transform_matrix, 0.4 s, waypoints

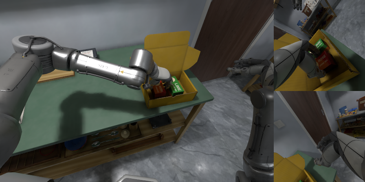R 592 -332 225, 65 59 -48, 67 -74 -1, 37, tips 14 24 134, 25 77 135, 6 78 136, -11 78 131. L 590 -48 66, 22 9 -97, -33 94 1, 58, tips 12 -12 134, 25 -86 136, 7 -87 136, -11 -87 131. Base. Camera 132 8 561, 64 8 -76, 12 -99 0
right matrix: 0.363 0.667 0.650 0.592 0.316 -0.745 0.588 -0.332 0.876 -0.008 -0.482 0.225; gripper: 0.037; thumb: 0.014 0.024 0.134; index: 0.025 0.077 0.135; middle: 0.006 0.078 0.136; ring: -0.011 0.078 0.131
left matrix: -0.915 -0.334 0.225 0.590 -0.323 0.942 0.086 -0.048 -0.240 0.006 -0.971 0.066; gripper: 0.058; thumb: 0.012 -0.012 0.134; index: 0.025 -0.086 0.136; middle: 0.007 -0.087 0.136; ring: -0.011 -0.087 0.131
base: 0.000 0.000 0.000

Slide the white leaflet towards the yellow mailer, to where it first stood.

right matrix: 0.363 0.667 0.650 0.592 0.318 -0.745 0.587 -0.332 0.876 -0.006 -0.482 0.225; gripper: 0.038; thumb: 0.015 0.024 0.134; ring: -0.011 0.079 0.131
left matrix: -0.896 -0.442 0.049 0.582 -0.436 0.895 0.096 -0.024 -0.086 0.065 -0.994 0.140; gripper: 0.065; thumb: 0.012 -0.010 0.134; index: 0.025 -0.092 0.136; middle: 0.006 -0.092 0.136; ring: -0.011 -0.092 0.132
